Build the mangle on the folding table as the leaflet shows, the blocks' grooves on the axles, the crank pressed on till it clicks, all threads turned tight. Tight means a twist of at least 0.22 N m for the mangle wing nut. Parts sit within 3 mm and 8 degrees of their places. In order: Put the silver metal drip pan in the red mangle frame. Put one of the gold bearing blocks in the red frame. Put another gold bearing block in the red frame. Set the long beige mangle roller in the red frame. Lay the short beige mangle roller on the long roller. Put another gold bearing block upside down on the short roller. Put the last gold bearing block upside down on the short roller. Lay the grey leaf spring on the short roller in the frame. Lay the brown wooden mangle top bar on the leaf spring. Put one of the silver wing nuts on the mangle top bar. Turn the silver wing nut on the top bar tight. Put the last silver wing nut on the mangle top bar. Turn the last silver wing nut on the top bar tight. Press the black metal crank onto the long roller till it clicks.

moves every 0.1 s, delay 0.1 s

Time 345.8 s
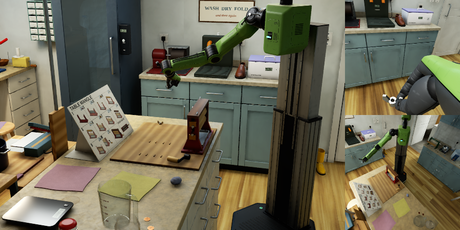C520 R490683886469589534573499568000t515540624i516553625m507545563r490543556e557624853

R490505476496482499500
R491504475497482499500
R492503474497482500500
R493503473497482500500
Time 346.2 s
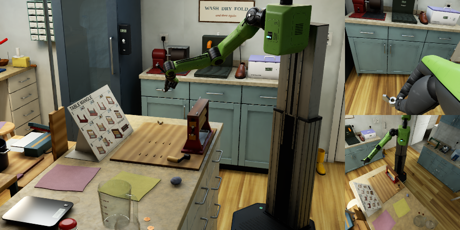C520 R486685875463591521553502585000t515540624i516553625m507545563r490543556e562627854

R495503472497481499500
R497503471497482499500
R499502470497482499500
R500501470498482499500
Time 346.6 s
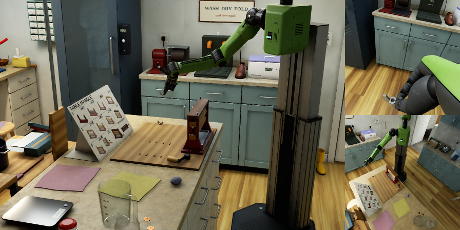C520 R485686863461592507528505596000t515540624i516553625m507545563r490543556e567630855

R503501470498482499500
R504502469498482500500
R507502469498481500500
R508500469498481500500
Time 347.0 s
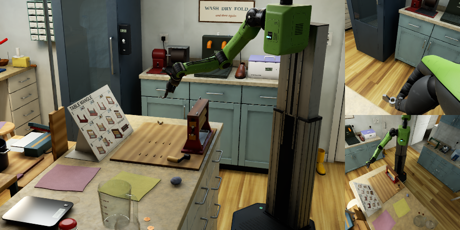C520 R487686850461592493502508600000t515540624i516553625m507545563r490543556e573633856

R510499468498482499500
R511498467498482500500
R513497467498482500500
R514496467498482501500
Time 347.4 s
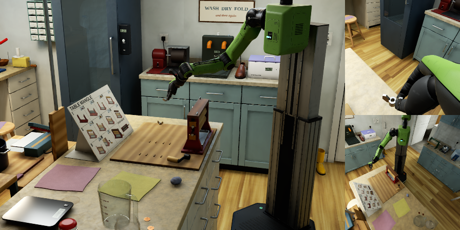C520 R491685836465592481475510596000t515540624i516553625m507545563r490543556e579635858

R515494467498482501500
R516492467498482502500
R517489467498482503500
R517487467498482504500
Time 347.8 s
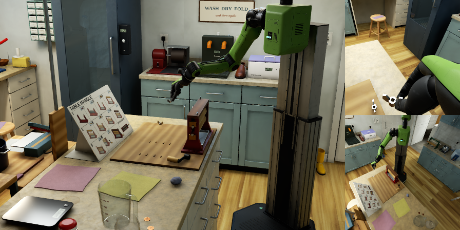C520 R498681822469590470451512586000t515540624i516553625m507545563r490543556e585637859

R517485467498482504500
R518483467497482505500
R520481468497483505500
R523480469498483505500
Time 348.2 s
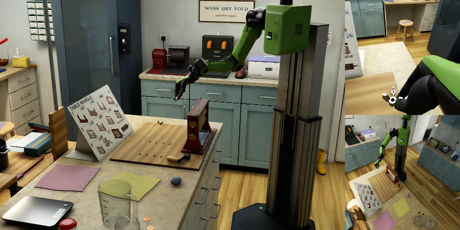C520 R505674808472587460430510570000t515540624i516553625m507545563r490543556e591638861

R525479470498482506500
R528478472498482506500
R532480474499483505500
R535483477500483505500
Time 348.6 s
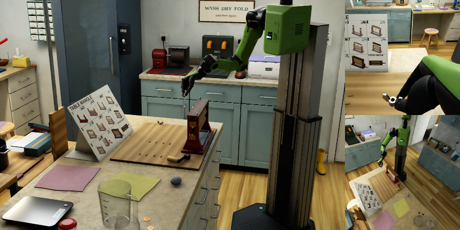C520 R517664796477584452413505550000t516540624i516553625m507545563r490543556e598639863

R536487482501484504500
R535492487501487502500
R530498492502490500500
R523501496502493500500
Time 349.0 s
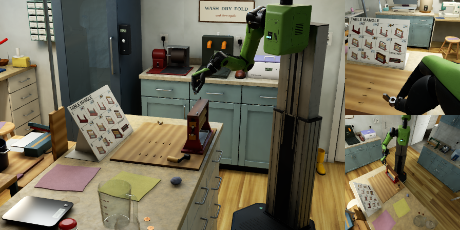C520 R531660791484585449405501532000t516540624i516553625m507545563r490543556e607639864

R513502498501496500500
hold
hold
hold
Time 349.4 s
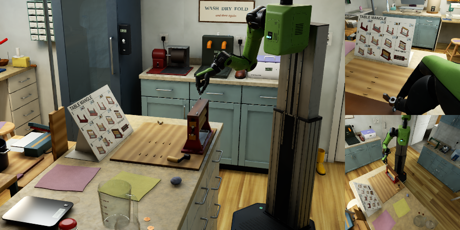C520 R534661790486585450404501528000t516540624i516553625m507545563r490543556e610638865

hold
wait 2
R500500499
hold
hold
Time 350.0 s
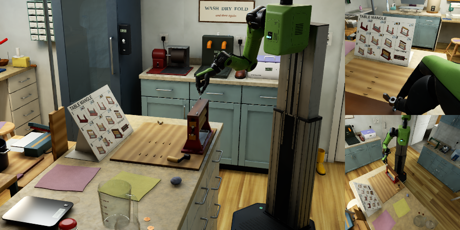C520 R534661790486585450404501529000t516540624i516553625m507545563r490543556e610639864

hold
R500501500501498501500
R500501500502496502500
R500501500502495503500
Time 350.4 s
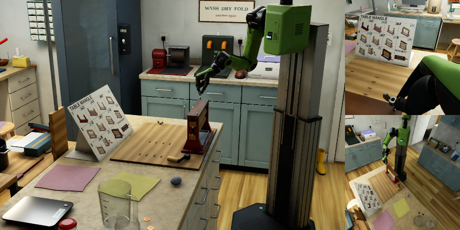C520 R534661790486586450403499526000t516540624i516553625m507545563r490543556e610638865

R500501501501495503500
R500502501501495503500
R500502500501495503500
R500501500501495503500
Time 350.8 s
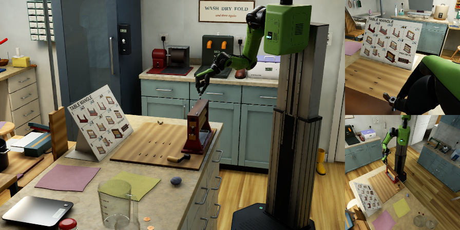C520 R534662790486586451402494519000t517540624i516553625m507545563r490543556e610636868

R500500500501496503500
R500500500501497502500
Rt504516494
hold
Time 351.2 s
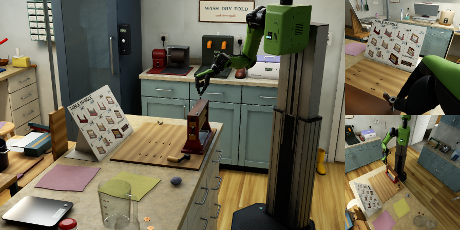C520 R534662790485586451401491514000t517540624i516553625m507545563r490543556e610635870

hold
R500502500500499501500
R500503500500498501500
R500504500500498501500
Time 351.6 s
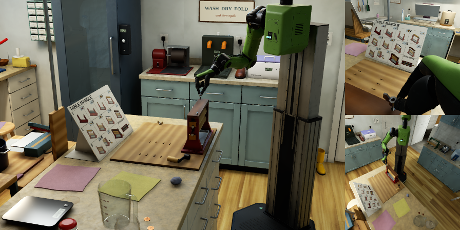C520 R534663790485586451401490513000t516540624i516553625m507545563r490543556e610635870

R500503500
R500503500
hold
R501501499
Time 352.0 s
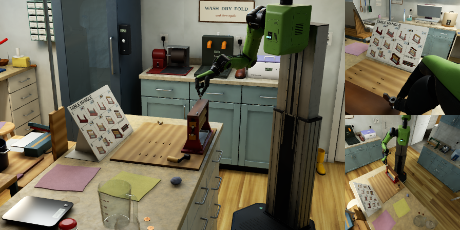C520 R534664790485586451401490512000t516540624i516553625m507545563r490543556e610635870

R501501500
R501501500
R500502500500499500500
R500504500
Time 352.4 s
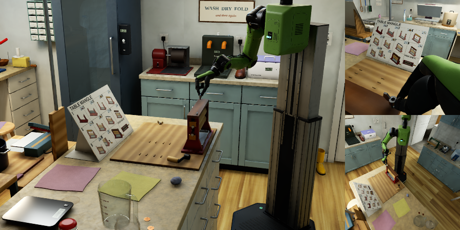C520 R534665790486586451401490511000t516540624i516553625m507545563r490543556e611635870

R500505500
hold
R500501499
hold
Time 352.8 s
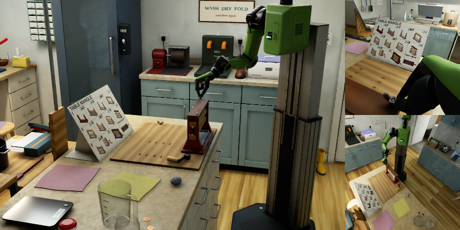C520 R534666791486586451401490511000t516540624i516553625m507545563r490543556e611635870

hold
Rt502512496i502488495
Rt501504499i501496499
Rt500499500i500501500
Rt501498500i500502500
R500500500t501497500i500503500
Rt500496500i499504500
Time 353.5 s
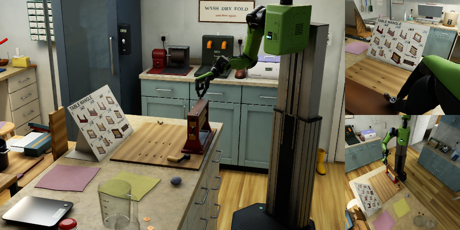C520 R534666790486586451401490511000t516538624i516555626m507545563r490543556e611635870

Rt499490500i498511499m500499505r500498504
Ri499510500m500499504r500499505
Rm500499508r500499505
Rr500499505
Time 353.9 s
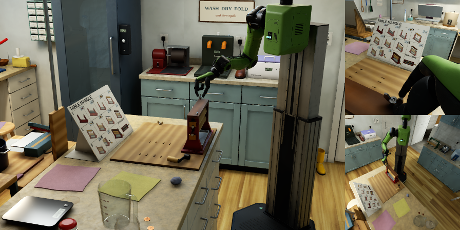C520 R534666790486586451401490511010t515529624i515565625m507544567r490542560e611635870

Rm500501504r500499505
Rm500500502r500499504
Rm500500502
hold
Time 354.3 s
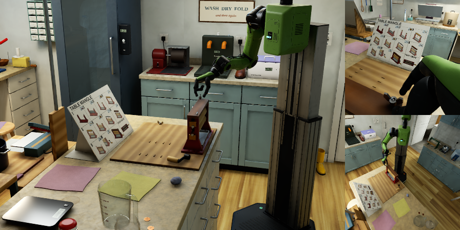C520 R534666790486586451401490511012t515527624i515567626m507543573r490541566e611635870

Rm500500502
R501499500
R502492504
R502486508
R502485509
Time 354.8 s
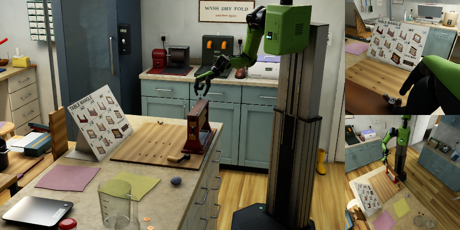C520 R535663792486586451401490511012t515527624i515567626m507543574r490541566e609631874

R502487507
R501492504
hold
hold
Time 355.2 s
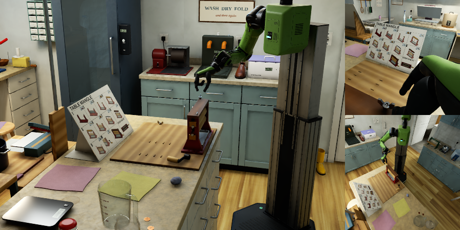C520 R535659794486586451401490511012t515527624i515567626m507543574r490541566e605626879

hold
Rt514504500i499511501m499500505r500499502
Rt539524492i499540496m498511532r500499516
Rt550543477i503560484m495554551r497525548
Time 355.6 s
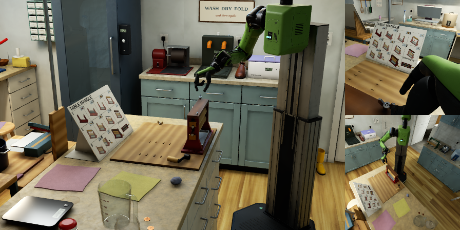C520 R535659794486586451401490511014t530532624i515579627m506543583r490539570e605626879

Rt537557462i510561473m496598531r493577547
Rt504559455i510537479m500599497r493598519
Rt491539469i508516488m502562476r496578489
Rt489517487i504505495m502513491
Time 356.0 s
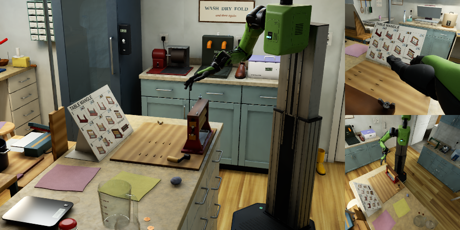C520 R535659794486586451401490511029t564599576i524639602m504648608r483630610e605626879

Rt495500502i498492508m500495504r500510492
Rt497486510i492463523m499454520r500481512
Rt489473513i490430527m500412501r503434514
Rt478460509i495421515m502406465r506405483
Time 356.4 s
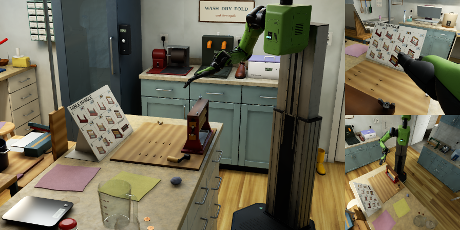C520 R535659794486586451401490511000t555590585i518607623m503604625r483616617e605626879

Rt468455498i499445502m503440454r507424450
Rt476467494i501474497
Rt485482494i500494499m501497490r501494474
Rt493493496i500499500m500499494r500500493
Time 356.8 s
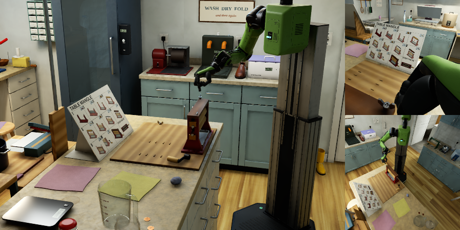C520 R535659794486586451401490511000t525547583i517553626m506544580r490540568e605626879

R499500499501500500500t497498499i500497499m500500495
R496498499503499502500t498498499i500496499
R491497498506499503500t499499499m500500498
R487497497510498504500
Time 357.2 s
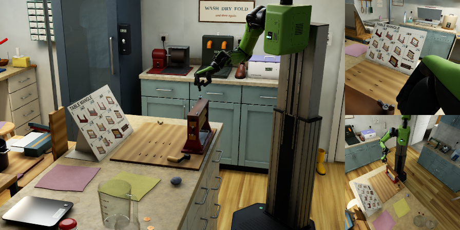C520 R533659794484588455401487510000t521544581i517549625m506544575r490540566e604628877

R485497497513498504500
R486498496515498502500i500499500
R488500496515497500500
R492502494514496498500
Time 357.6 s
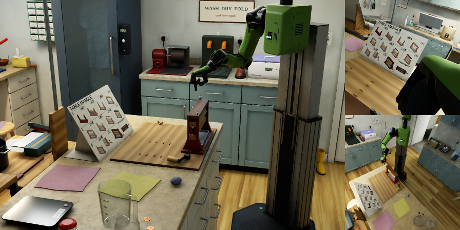C520 R527659793483595472402483503000t521544580i517548624m506543574r490540566e602638865

R495502494514495497500
R498502492514494495500
R501502491513493494500
R503501490511492494500
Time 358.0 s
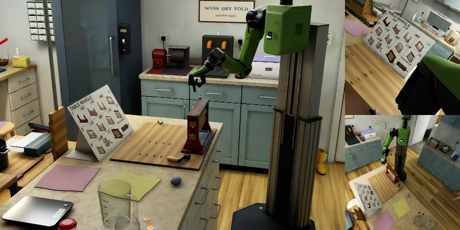C520 R527660791491599490401490492000t521544580i517547624m506543574r490540566e599646849

R504501491509493494500
R504501492507494495500
R504500494505495496500
hold
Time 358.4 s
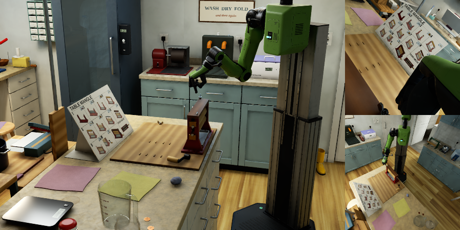C520 R528660788499600500402499482000t521544580i517547624m506543574r490540566e597648840

hold
hold
R500508500
R501516501500499500500
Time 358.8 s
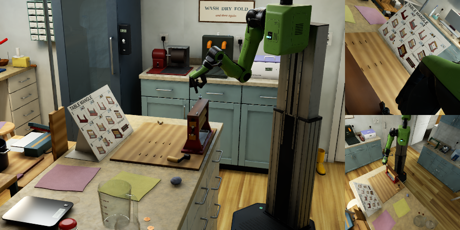C520 R528661788499600501402499481000t521544580i517547624m506543574r490540566e597649839

R503515504500500500500
R506509508
R511504509
R515501507500499500500
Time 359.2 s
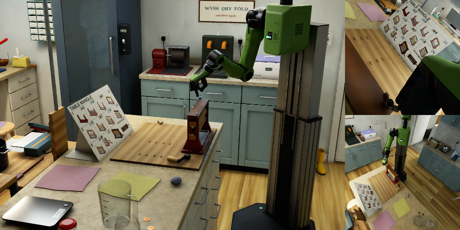C520 R531666790499600501402500481000t521544580i517547624m506543574r490540566e602648844

R517500500500497500500
R516500494500495499500
R512500488499494499500
R507500485499494499500i500497499
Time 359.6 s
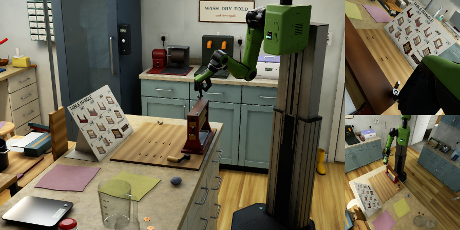C520 R537666789500600500403500475000t521544580i517549625m506543574r490540566e607648844

R499500483499495499500
R492500483i500499500
R486500487
R482501494500501500500
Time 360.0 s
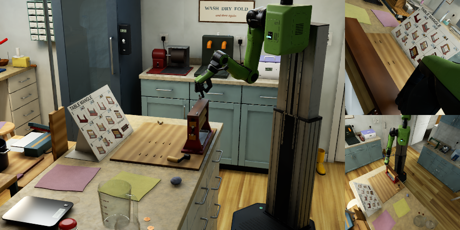C520 R535666783501600499404501471000t521544580i518543623m506543574r490540566e605650836

R482501502500504501500
R485500509500506501500i499506502
R492500515501506501500i499507502
R498500517501506500500i499507502
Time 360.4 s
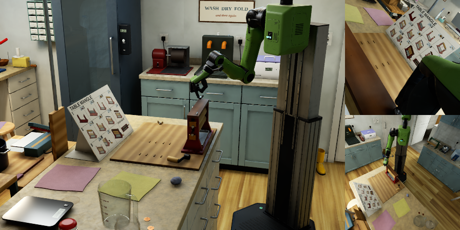C520 R529666786500600500403500477000t521544580i518546624m506543574r490540566e601649839

R506500517501504500500i499505502
R513500514i499507502
R517500507500499500500i500499500
R517500499500496500500i501495499
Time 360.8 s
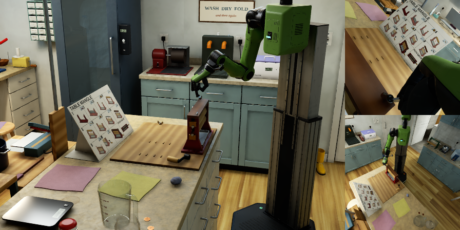C520 R533666791500600500402500480000t521544580i516555626m506543574r490540566e604648846

R514500492499494499500i500497499
R510500487499494499500i500497499
R504500483499494499500i501494498
R498500479499495500500i501494498
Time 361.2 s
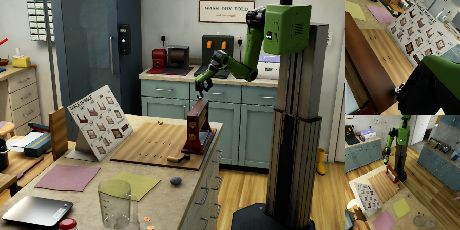C520 R537666788500600500404500473000t521544580i517551625m506543574r490540566e608649842

R491500481
R485500486500500500500i500501500
R482501496500503500500i499502501
R482501505500505500500i499504502
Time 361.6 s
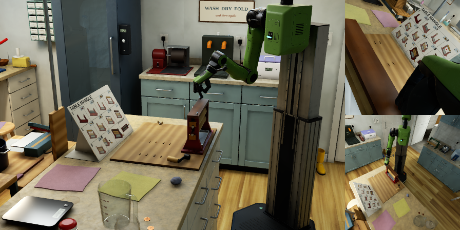C520 R533666783501600500404500472000t521544580i518543622m506543574r490540566e604650836

R487500512501506501500
R493500515501506501500i499504501
R501500516501505501500i499504501
R508500516
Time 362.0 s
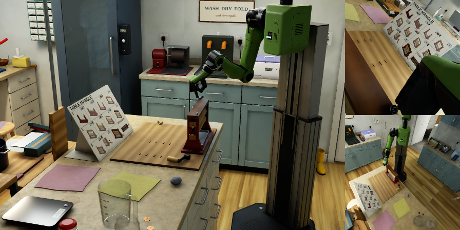C520 R529666788500600500402500480000t521544580i517546624m506543574r490540566e601649841

R514500513i499503501
R518501507500499500500i499503501
R517500498499496499500i499503501
R514500490500494499500i500499500
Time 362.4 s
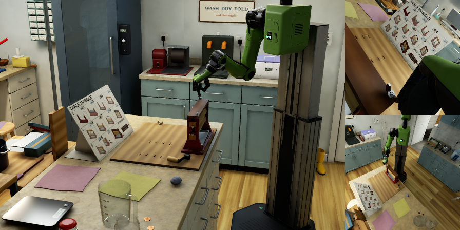C520 R535666791500600500402500478000t521544580i517552626m506543574r490540566e606648846

R509500485499494499500
R503500482499494499500
R495500481i500498499
R489500483500498500500i500498499
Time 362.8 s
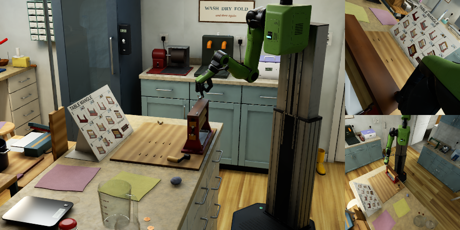C520 R537666785501600500404501471000t521544580i517547624m506543574r490540566e607650839

R484500490500500500500
R482501499500503501500
R483501507500505501500
R488500513501506501500i499505502
